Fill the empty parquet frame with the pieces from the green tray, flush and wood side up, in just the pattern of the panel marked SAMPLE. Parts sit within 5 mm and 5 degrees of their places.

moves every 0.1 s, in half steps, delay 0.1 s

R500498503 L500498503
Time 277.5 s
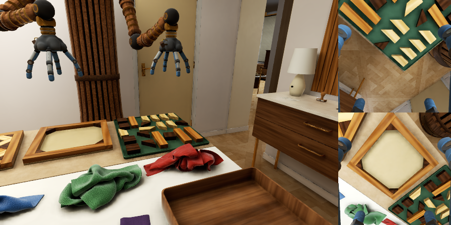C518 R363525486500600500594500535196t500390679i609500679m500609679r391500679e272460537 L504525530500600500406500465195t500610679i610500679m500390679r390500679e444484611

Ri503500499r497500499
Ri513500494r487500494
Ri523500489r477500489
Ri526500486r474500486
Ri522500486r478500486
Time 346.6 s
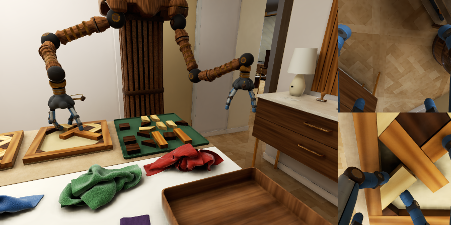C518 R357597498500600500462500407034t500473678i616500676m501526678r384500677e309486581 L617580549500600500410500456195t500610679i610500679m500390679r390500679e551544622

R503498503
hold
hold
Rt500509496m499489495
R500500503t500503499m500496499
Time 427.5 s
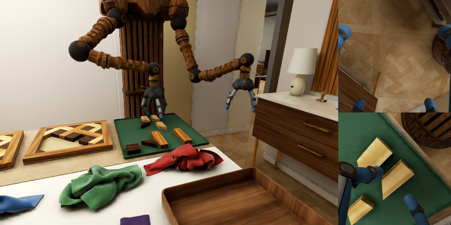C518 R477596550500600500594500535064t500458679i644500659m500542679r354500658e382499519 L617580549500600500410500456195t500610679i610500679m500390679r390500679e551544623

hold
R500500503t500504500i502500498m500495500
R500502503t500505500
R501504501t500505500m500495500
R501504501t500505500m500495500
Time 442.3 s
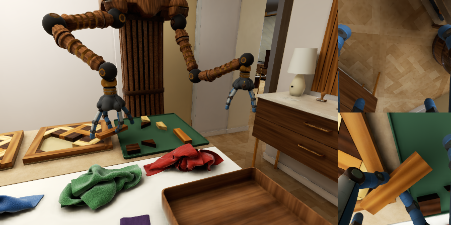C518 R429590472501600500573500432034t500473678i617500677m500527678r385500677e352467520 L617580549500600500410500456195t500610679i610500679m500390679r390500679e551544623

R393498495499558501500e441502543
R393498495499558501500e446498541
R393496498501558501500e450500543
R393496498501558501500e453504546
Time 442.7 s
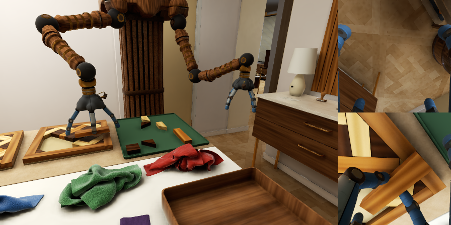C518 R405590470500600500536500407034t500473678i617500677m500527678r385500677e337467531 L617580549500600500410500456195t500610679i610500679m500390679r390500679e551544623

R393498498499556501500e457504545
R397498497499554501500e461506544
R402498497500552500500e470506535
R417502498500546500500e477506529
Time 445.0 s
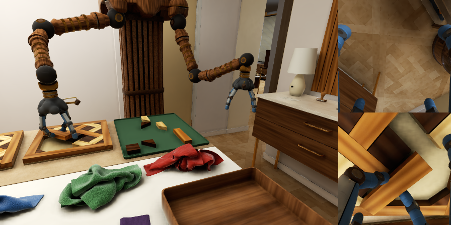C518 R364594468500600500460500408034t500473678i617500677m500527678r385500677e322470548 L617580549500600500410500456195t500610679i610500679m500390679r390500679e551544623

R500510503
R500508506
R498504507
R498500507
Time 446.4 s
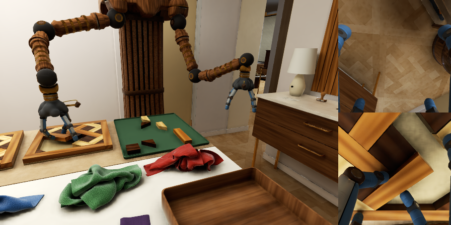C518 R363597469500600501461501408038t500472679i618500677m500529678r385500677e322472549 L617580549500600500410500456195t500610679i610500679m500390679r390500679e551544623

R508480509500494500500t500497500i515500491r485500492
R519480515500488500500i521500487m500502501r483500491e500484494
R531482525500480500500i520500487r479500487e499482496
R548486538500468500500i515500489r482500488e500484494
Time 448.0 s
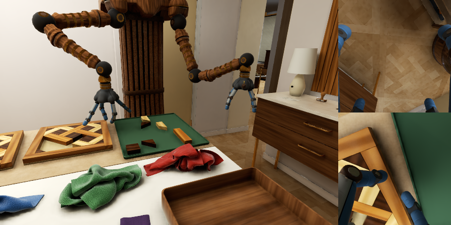C518 R417592510500600499577500436044t500469678i646500658m500532679r363500665e334463533 L617580549500600500410500456195t500610679i610500679m500390679r390500679e551544622

R586498568501442501500r494500495
R588498566500442500500e583508443
R589498568500444500500r495500496e589506443
R586498568500444500500r495500496e596510448
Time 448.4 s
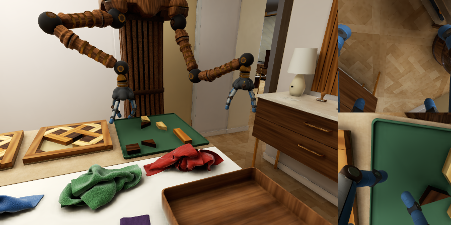C518 R437591525500600500597500476044t500469678i646500658m500532679r360500663e350465521 L617580549500600500410500456195t500610679i610500679m500390679r390500679e551544622

R582500563501446499500r495500496e597512455
R575502559501450499500r496500496e595512462
R560506548500460500500e583510470
R547510536500470500500r498500498
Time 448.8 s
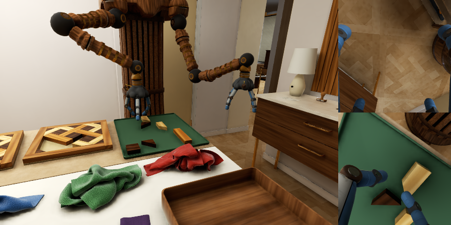C518 R455592539500600500598500518044t500469678i646500658m500532679r356500659e371467511 L617580549500600500410500456195t500610679i610500679m500390679r390500679e551544623

R530514524501480499500
R513516515501490499500
R504508507500496500500
hold
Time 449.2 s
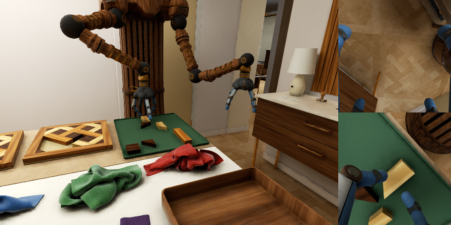C518 R462595544500600500594500535045t500469678i646500658m500532679r354500657e382470508 L617580549500600500410500457195t500610679i610500679m500390679r390500679e551544623

hold
hold
R500500503
hold
R499500501
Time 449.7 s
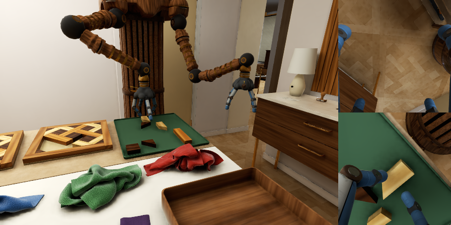C518 R463595545500600500594500535045t500469678i646500658m500532679r354500657e382470508 L617580549500600500410500456195t500610679i610500679m500390679r390500679e551544623

R499502501
hold
hold
hold
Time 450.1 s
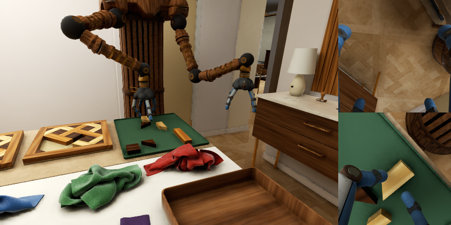C518 R462596545500600500594500535045t500469678i646500658m500532679r354500657e382471508 L617580549500600500410500456195t500610679i610500679m500390679r390500679e551544623

R499506501
R499514501
R500520503
R500522503
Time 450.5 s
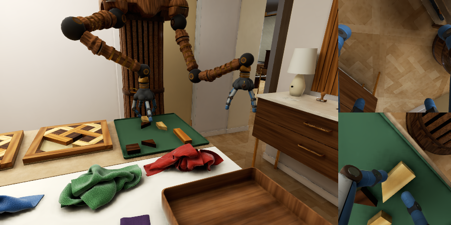C518 R462598544500600500594500535045t500469678i646500658m500532679r354500657e382472509 L617580549500600500410500456195t500610679i610500679m500390679r390500679e551544623

R500518503
R499512501
hold
R500500503
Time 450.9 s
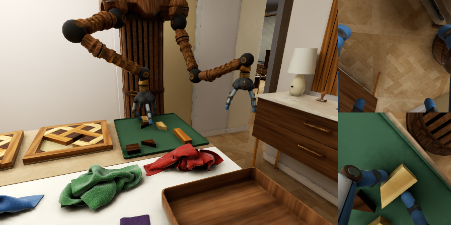C518 R462602545500600500594500535045t500469678i646500658m500532679r354500657e383475509 L617580549500600500410500456195t500610679i610500679m500390679r390500679e551544623

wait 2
Rt500502500m500498500
Rt500504500m500495500
hold
Rt500504501m500495500
Rt500502499m500496498r501500501
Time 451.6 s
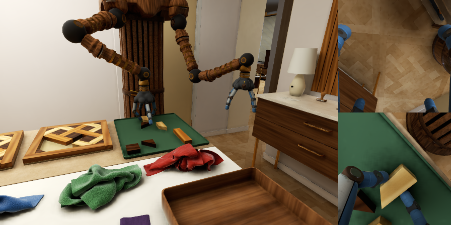C518 R462602545500600500594500535038t500472678i646500658m500529679r354500657e383475509 L617580549500600500410500456195t500610679i610500679m500390679r390500679e551544623

Rt500506497i497500502m500490495r506500505
Rt500510494i493500506m500484491r507500506
Rt500511494i492500507m500484492r508500506
Rt500511495i492500506r508500506
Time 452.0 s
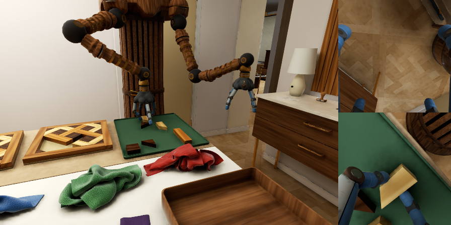C518 R462602545500600500594500535035t500473678i642500661m500527678r359500662e383475509 L617580549500600500410500456195t500610679i610500679m500390679r390500679e551544623

R499490501i492500506r508500506
R499480501i492500506r508500505
R500470503t500511495i492500505r508500505
R499464501i492500505r508500505
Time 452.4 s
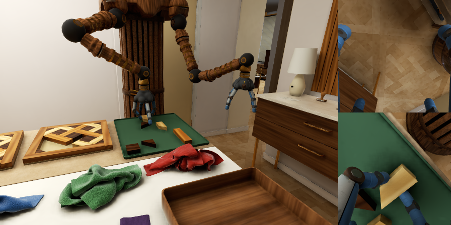C518 R462600545500600500594500535034t500473678i634500668m500527678r367500668e382474509 L617580549500600500410500456195t500610679i610500679m500390679r390500679e551544623

R492466494i496500502r508500505
R482472486500504500500i495500503r509500505
R468478477500508500500i495500503r509500504
R455484465500510500500e456464508
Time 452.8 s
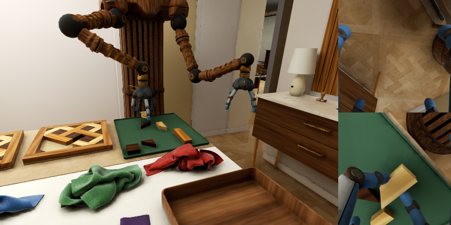C518 R460593543500600500594500534034t500473678i626500672m500527678r377500673e379468509 L617580549500600500410500456195t500610679i610500679m500390679r390500679e551544623

R437488449500512500500r505500502e440456514
R425492439500514500500e428458522
R418496434500516500500e421462529
R415498431500518500500e409492545
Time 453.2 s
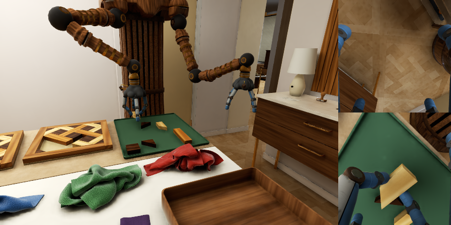C518 R447590532500600500597500525034t500473678i622500675m500527678r384500676e365460512 L617580549500600500410500456195t500610679i610500679m500390679r390500679e551544623

R415498431500518500500e416494547
R415498434500518500500e430486542
R417498433499516501500e431506549
R418500431499516501500e440510547
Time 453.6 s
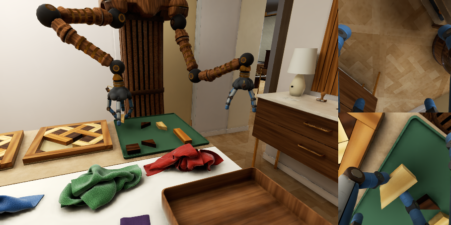C518 R428590516500600501599500512034t500473678i622500675m500527678r384500677e346456522 L617580549500600500410500456195t500610679i610500679m500390679r390500679e551544623

R415498431497518500500e456488535
R417498433497518500500
R417498433499518501500
R417498433499518501500
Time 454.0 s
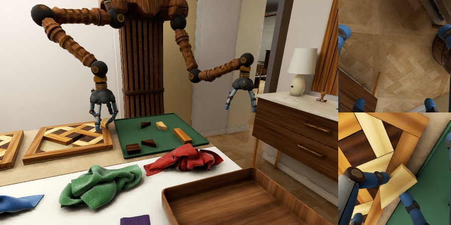C518 R410590500500600500600500498034t500473678i622500675m500527678r384500677e334455532 L617580549500600500410500456195t500610679i610500679m500390679r390500679e551544622

R418496431499516501500e473512527
R417496433500516500500e472532534
R415498434500518500500e482524522
R415498431497518500500
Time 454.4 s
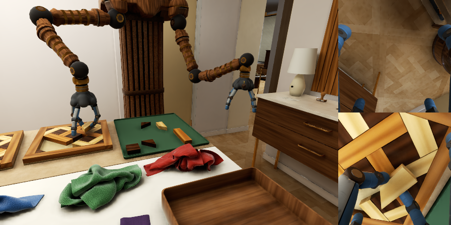C518 R391590484500600501599500485034t500473678i622500675m500527678r384500677e327457539 L617580549500600500410500456195t500610679i610500679m500390679r390500679e551544623

R418498431497516500500
R418496434499518501500e503514500
R421498437497516503500e510516491
R429502443497514503500e515522487
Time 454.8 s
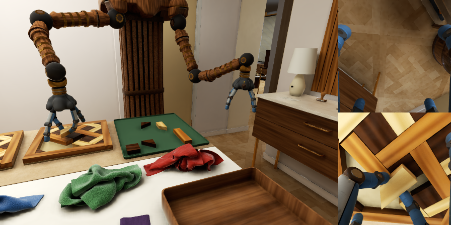C518 R372590468501600501596499471034t500473678i622500675m500527678r384500677e326460541 L617580549500600500410500456195t500610679i610500679m500390679r390500679e551544622

R441506453499512501500e515524489
R456506464499510501500e516522488
R474510480499506501500e513520491
R486510491e513516488
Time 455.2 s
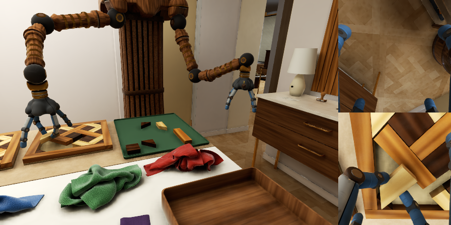C518 R358592457501600501593500462034t500473678i622500675m500527678r384500677e328464539 L617580549500600500410500456195t500610679i610500679m500390679r390500679e551544623

R494506497499502501500t500511494i499500500m500486494
hold
hold
Ri497500501m500484493
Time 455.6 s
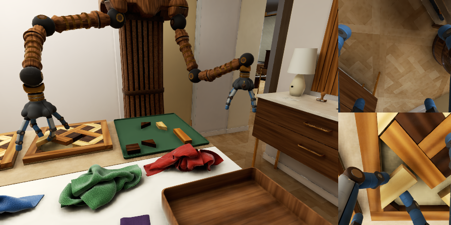C518 R356594455500600500592500461034t500474678i621500675m500527678r384500677e329466539 L617580549500600500410500456195t500610679i610500679m500390679r390500679e551544623

hold
Rt500510495i496500501
R501494501
hold
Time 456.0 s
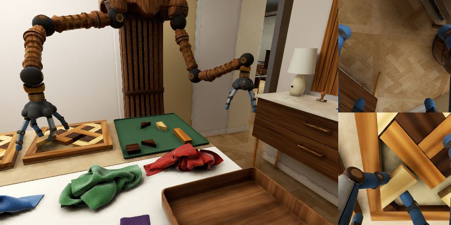C518 R356594455500600500592500461034t500474677i617500676m500528679r384500677e329466539 L617580549500600500410500456195t500610679i610500679m500390679r390500679e551544623

hold
R503496503
hold
hold
R495500507495500486500
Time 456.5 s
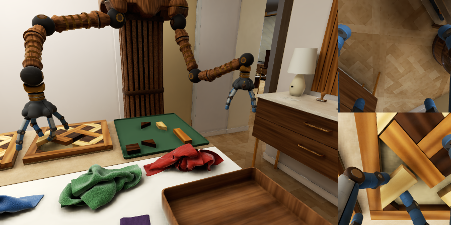C518 R356594455500600500592500461034t500474677i616500676m500528679r384500677e329466539 L617580549500600500410500456195t500610679i610500679m500390679r390500679e551544623

R491504508488498473500
R490508507490500480500
R496508504
R501504504
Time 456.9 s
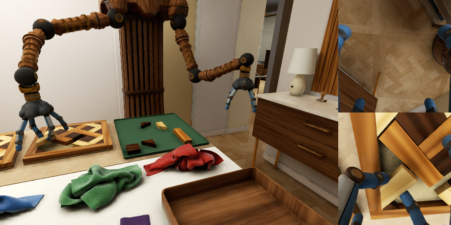C518 R355595456513599495591486462034t500474677i616500676m500528679r384500677e324471546 L617580549500600500410500456195t500610679i610500679m500390679r390500679e551544623

R498500507499498501500
hold
R498496504501500501500
R503498503505500509500
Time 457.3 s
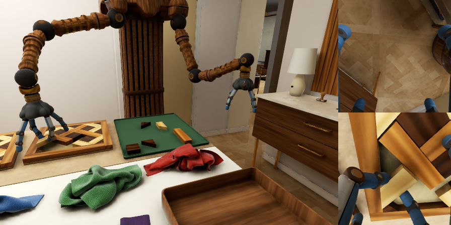C518 R355596456513599495592486462034t500474677i616500676m500528679r384500677e323472547 L617580549500600500410500456195t500610679i610500679m500390679r390500679e551544623

R506502500508500517500
R509502498506500519500
R506502500505502514500
hold
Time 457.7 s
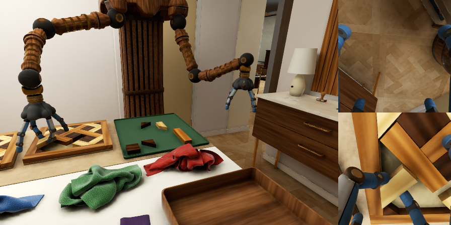C518 R355597456503600499592497462034t500474677i616500676m500528679r384500677e327469541 L617580549500600500410500456195t500610679i610500679m500390679r390500679e551544623

hold
R500496503
Ri499500501m500483492
Rt500507497m500487494
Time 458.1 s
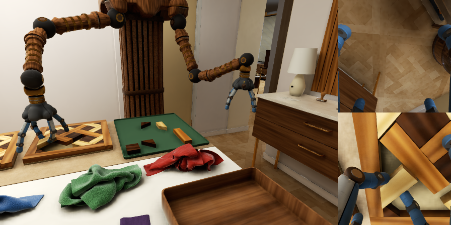C518 R355597456500600500592500461034t500474677i616500676m500528679r384500677e329469540 L617580549500600500410500456195t500610679i610500679m500390679r390500679e551544623

R503498503t500502499i499500500m500496498
R503500503t500499500i500500499m500501500
R500498503i501500499
R500492503t500499500m500502500
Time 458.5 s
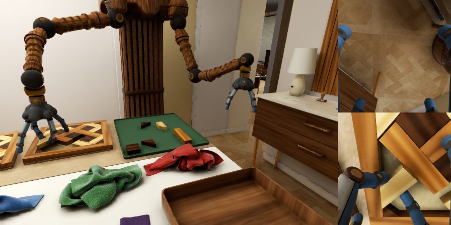C518 R356597456500600500592500461037t500472678i615500677m500529679r384500677e329469540 L617580549500600500410500456195t500610679i610500679m500390679r390500679e551544623

R500486503t500498500m500502500e506490489
R503482503t500494500i507500497m500506500r493500497e505486490
R513478502500502500500t500487501i518500491m500511500r484500492e503490494
R525480501500506500500i518500490m500511500r483500491
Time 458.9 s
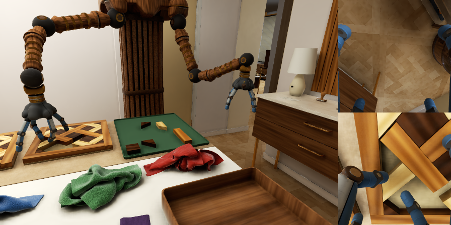C518 R356595456500600500592500461045t500469678i619500675m500533679r381500676e328466539 L617580549500600500410500456195t500610679i610500679m500390679r390500679e551544623

R543482499500510500500i520500487r484500490
R562486497500512500500t500497500i514500490r484500489
R582490495500518500500i511500492r487500490e534496466
R601492495500522500500e544498457
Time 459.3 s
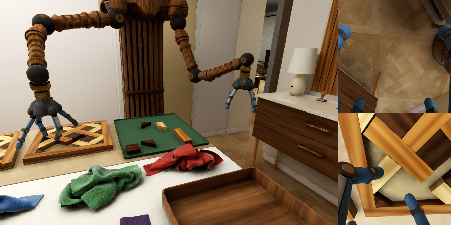C518 R365592455500600500589500455064t500459679i640500662m500542679r363500665e330465537 L617580549500600500410500456195t500610679i610500679m500390679r390500679e551544623

R609494492500524500500i502500498e553504451
R614498494500524500500r498500498e557508453
R614498494500524500500i502500498e561510455
R612498495500524500500i503500497e566514453
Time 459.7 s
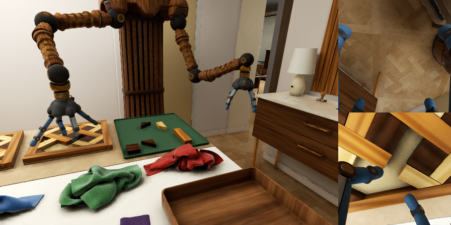C518 R388591453500600500579500439065t500458679i644500660m500542679r355500658e341464527 L617580549500600500410500456195t500610679i610500679m500390679r390500679e551544623

R612496495500524500500e567514458
R614496494500524500500e571514459
R615496492499526499500e577514460
R615498495499526499500i504500496e580518463
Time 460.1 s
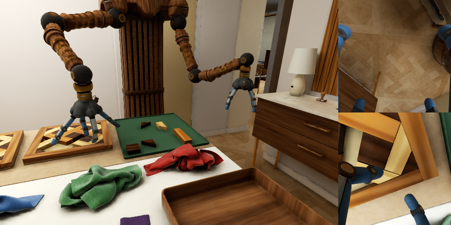C518 R414591451500600500566501425065t500458679i643500660m500542679r354500657e355466518 L617580549500600500410500457195t500610679i610500679m500390679r390500679e551544623

R614496494500524500500e585520466
R612498495500524500500e588520469
R606500495499522499500e586518473
R598502494499520499500e583518478
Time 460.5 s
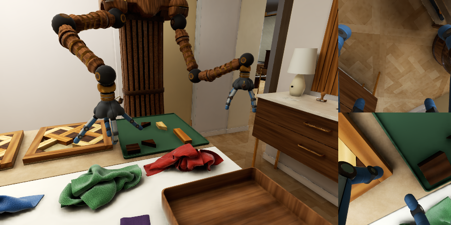C518 R442591450500600501547501412065t500458679i643500660m500542679r354500657e377469510 L617580549500600500410500456195t500610679i610500679m500390679r390500679e551544623

R581504497497516500500
R561508498497512500500
R538512500499508499500
R520514501500504500500
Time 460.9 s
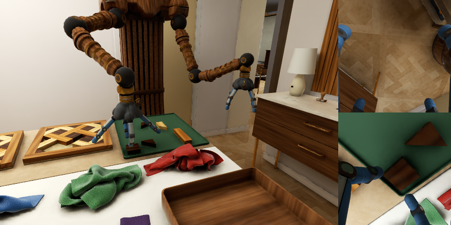C518 R458593448500600500537500407065t500458679i643500660m500542679r354500657e387472508 L617580549500600500410500457195t500610679i610500679m500390679r390500679e551544623

R507508502
R501500501499500499500
hold
hold
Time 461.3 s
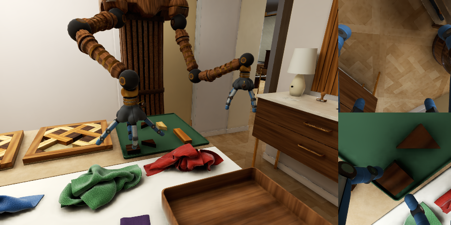C518 R460595448500600500535500406065t500458679i643500660m500542679r354500657e390474508 L617580549500600500410500456195t500610679i610500679m500390679r390500679e551544623

R500504503
R500514503
R500520503
R500522503
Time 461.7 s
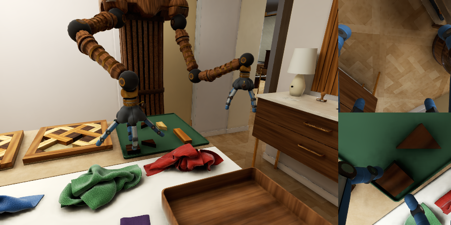C518 R460597448500600500535500406065t500458679i643500660m500542679r354500657e390475508 L617580549500600500410500456195t500610679i610500679m500390679r390500679e551544623

R500518503
R500512503
Re513504499
hold
